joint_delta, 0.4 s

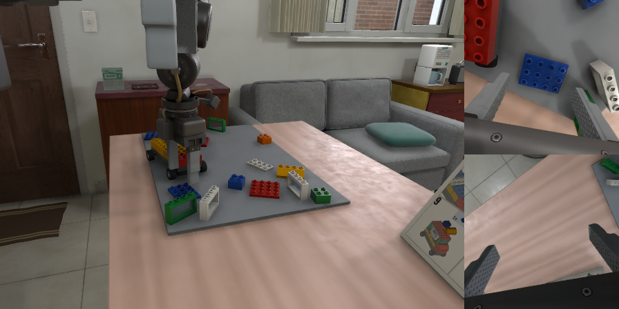R joints 147 2 -135 110 -33 41 -164, 457 -74 1162, 0 0 -100, 0 100 0, 110. L joints 94 35 -114 126 -70 -10 35, 404 236 893, 0 0 -100, 59 -81 -1, 76. Torso joints 765. Base. Camera 510 -375 1184, -1 92 -38, 100 2 2

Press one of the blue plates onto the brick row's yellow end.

L480494496485508482470500 B500500500
